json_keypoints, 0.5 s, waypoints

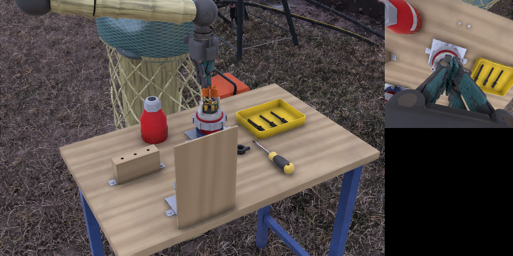R 579 -165 198, 0 0 -100, 8 100 0, 1. Base. Camera 1723 -943 913, -71 45 -54, 55 84 -2
{"arm": {"points": [579.2, -165.8, 318.4, 578.7, -175.9, 198.4, 580.3, -154.8, 198.4]}, "base": [0.0, 0.0, 0.000]}

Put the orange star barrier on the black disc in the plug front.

{"arm": {"points": [574.9, -164.7, 307.8, 573.6, -173.9, 187.8, 575.1, -153.9, 187.9]}}
